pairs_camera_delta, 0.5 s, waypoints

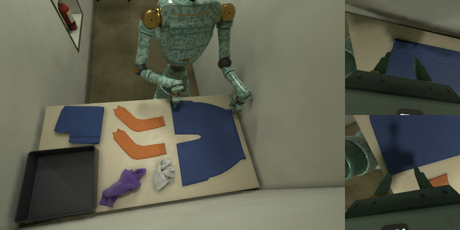R 16 -95 1273, -6 43 90, 6 90 -43, 60. L 448 -43 1291, -10 42 90, 11 91 -41, 60. Base. Camera 1186, 10 -42 -90

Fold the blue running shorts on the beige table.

R: position x=+0 y=-13 z=+19 rotation rx=+1.2 ry=-4.0 rz=-2.5 | L: position x=+1 y=+3 z=+11 rotation rx=+0.0 ry=-0.1 rz=-0.2 | base forward=+0 left=+0 turn_left=+0.0
